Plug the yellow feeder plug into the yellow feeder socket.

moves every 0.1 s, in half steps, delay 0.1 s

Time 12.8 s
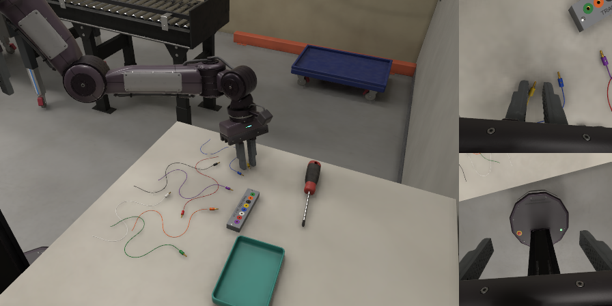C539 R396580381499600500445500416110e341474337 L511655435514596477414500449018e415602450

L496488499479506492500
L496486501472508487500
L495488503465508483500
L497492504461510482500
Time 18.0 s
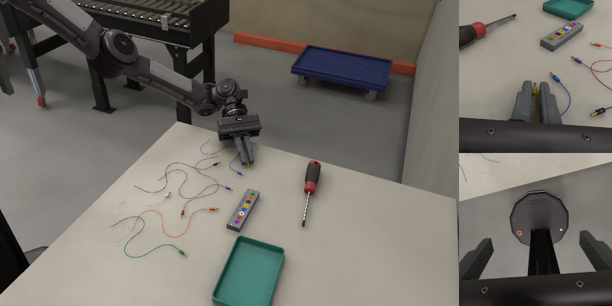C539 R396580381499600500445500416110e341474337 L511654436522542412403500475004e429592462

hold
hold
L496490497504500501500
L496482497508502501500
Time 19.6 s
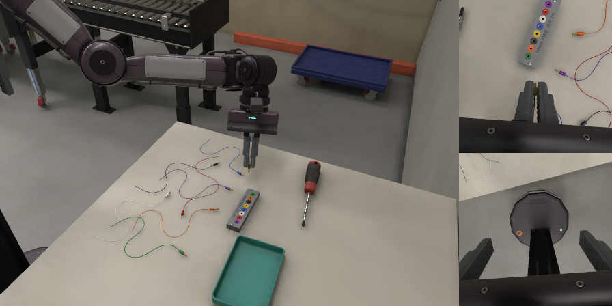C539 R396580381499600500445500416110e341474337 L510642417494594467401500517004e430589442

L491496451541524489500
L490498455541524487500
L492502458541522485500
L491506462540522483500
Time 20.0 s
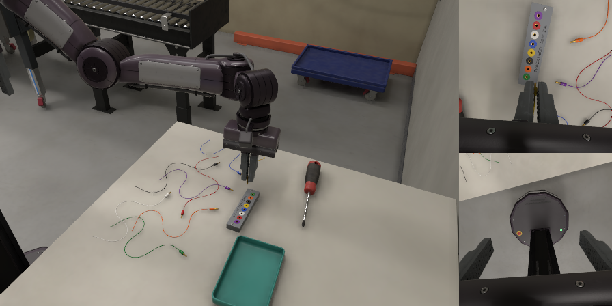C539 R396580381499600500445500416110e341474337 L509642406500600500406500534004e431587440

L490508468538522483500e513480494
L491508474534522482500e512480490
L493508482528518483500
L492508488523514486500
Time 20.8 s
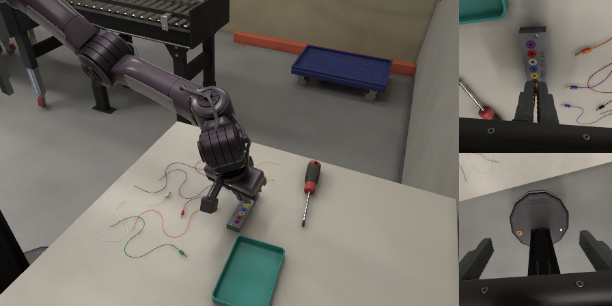C539 R396580381499600500445500416110e341474337 L507646398523591535416500555004e433584439

hold
L496496499500500500500
hold
L496502497
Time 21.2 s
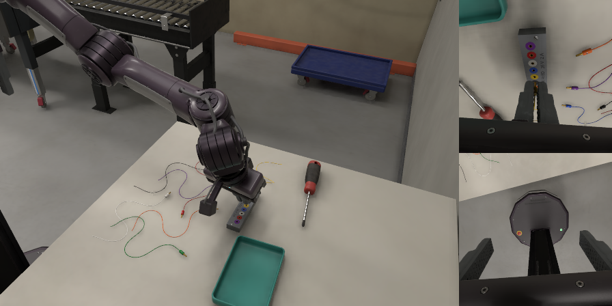C539 R396580381499600500445500416110e341474337 L507647398523591535417500555004e433584439

L498506498
L498506500
L496504499
L496504501
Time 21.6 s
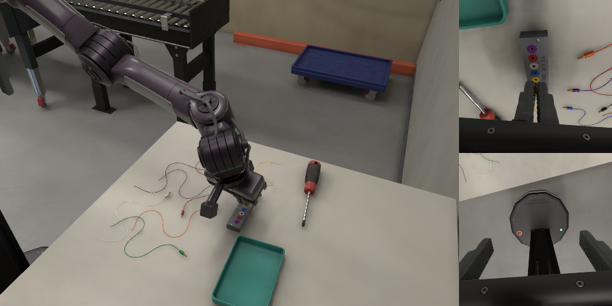C539 R396580381499600500445500416110e341474337 L508648397523591535417500555004e433584438

L496504501
L496504501
L496504499
L496502499
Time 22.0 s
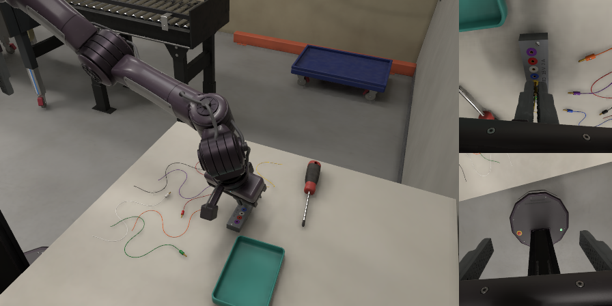C539 R396580381499600500445500416110e341474337 L508649397523591535417500555004e433584438

hold
hold
L496502499
L496506499
L496510499
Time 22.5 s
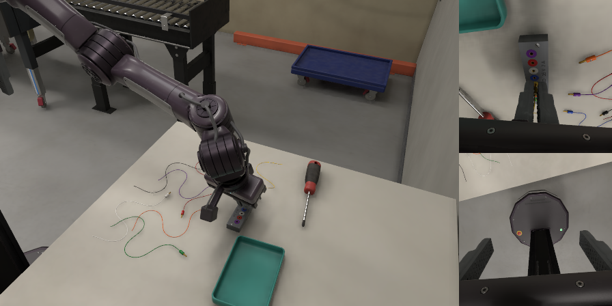C539 R396580381499600500445500416110e341474337 L508650397523591536416500555004e433583438

L496510499
L496512499
L496508499
L496506499
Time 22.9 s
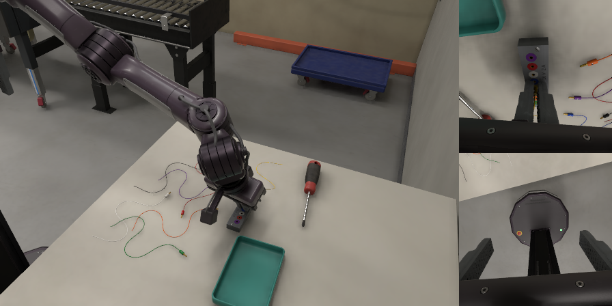C539 R396580381499600500445500416110e341474337 L508651397523590536416500555004e433583437

hold
hold
L496502499
L496500499498500502512
L496498499
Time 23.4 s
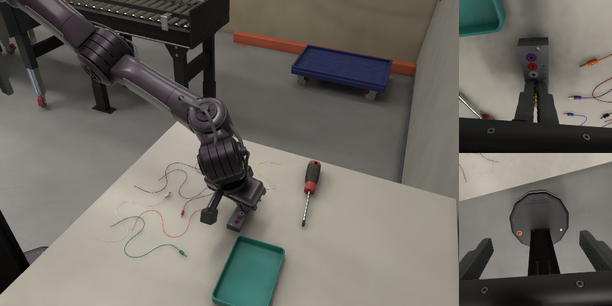C539 R396580381499600500445500416110e341474337 L508651397523591536416500555004e433583437

hold
hold
hold
hold
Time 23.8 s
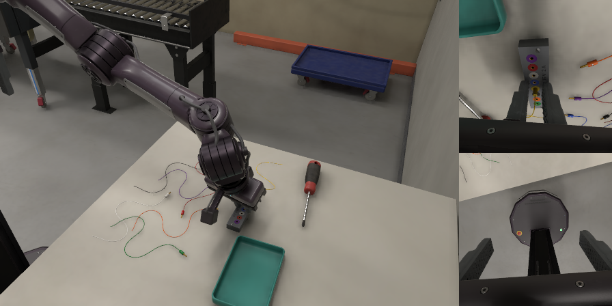C539 R396580381499600500445500416110e341474337 L508651397523591535416500555016e433583437

L496496501500500500504
L496490501
L494482497500500498515
L491470494
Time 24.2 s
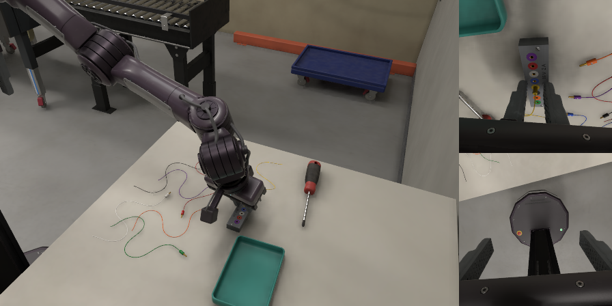C539 R396580381499600500445500416110e341474337 L507650397523591535416500555034e433584438

L488458490500500500521
L486448485
L486442485
L486444487
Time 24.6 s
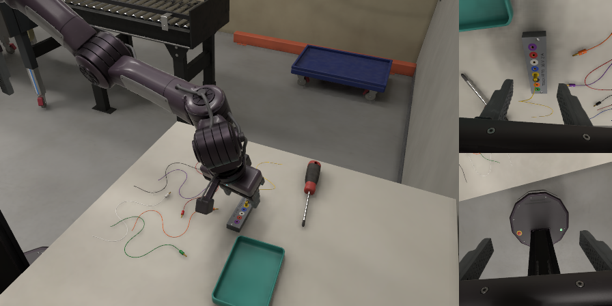C539 R396580381499600500445500416110e341474337 L506639394523591535416500555055e431585437

L488452488
L491466492e503488484
L493478495e505488487
L494488497
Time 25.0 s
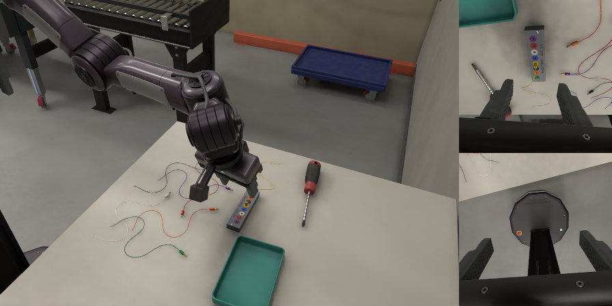C539 R396580381499600500445500416110e341474337 L504632392523591535417500555055e431585434

hold
hold
hold
hold
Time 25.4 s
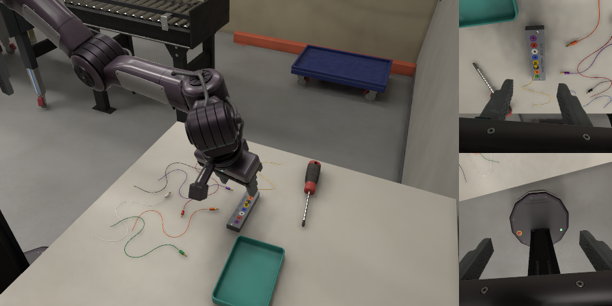C539 R396580381499600500445500416110e341474337 L504631392523591535416500555055e431585434

hold
hold
hold
hold
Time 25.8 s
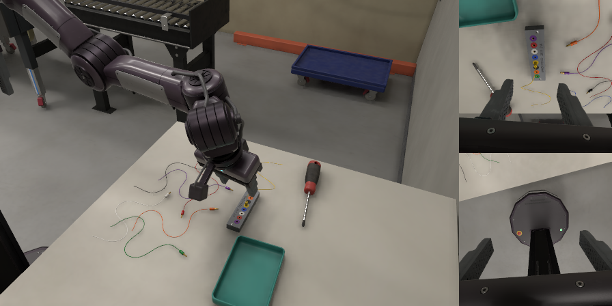C539 R396580381499600500445500416110e341474337 L504631392523591535416500555055e431585434

hold
hold
hold
hold
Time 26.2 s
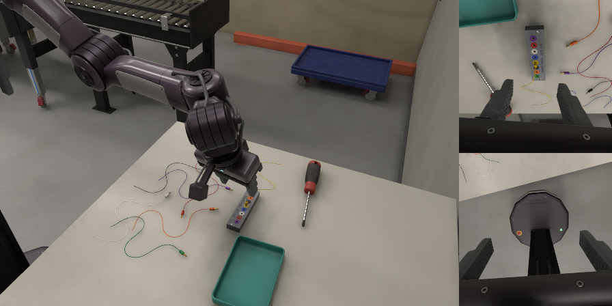C539 R396580381499600500445500416110e341474337 L504631392523591535416500555055e431585434

done
